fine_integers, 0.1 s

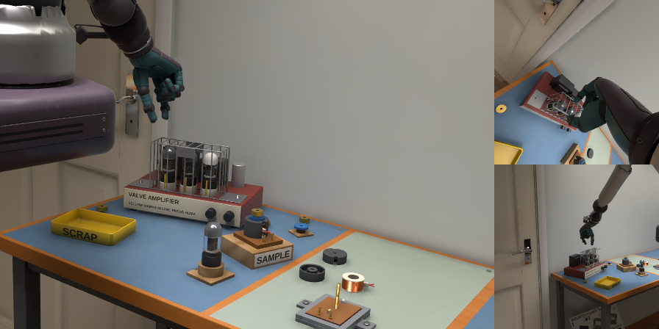R 533 254 204, 5 -25 -97, 95 30 -3, 18, tips 15 23 125, 15 70 126, 6 44 74, -10 40 67, -21 39 60. Camera -397 -735 473, 75 61 -26, 64 -76 7
53310,25441,20409,17321,23758,-2651,1845,1502,2322,12452,1549,6982,12567,605,4351,7412,-1013,4022,6657,-2146,3883,6003

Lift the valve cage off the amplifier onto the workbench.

55921,22845,21268,17347,25163,-1184,1853,1522,2363,12440,1508,6973,12557,602,4325,7488,-1019,4022,6663,-2029,3890,5947
